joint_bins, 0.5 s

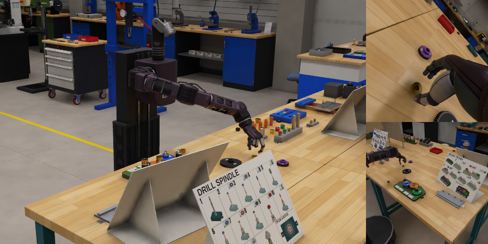R joints 87 4 -110 67 -124 59 -99, 616 58 909, 0 0 -100, 100 -1 0, 42, tips 13 12 104, 20 66 105, 5 67 105, -8 34 56, -18 33 50. Torso joints 689. Base. Camera 1694 -1775 1671, -61 74 -29, 77 64 2

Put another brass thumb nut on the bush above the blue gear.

119 126 124 120 122 121 130 110 128 131 128 128 125 128 128 125 128 128 128 128 128 128 128 128 128 128 128
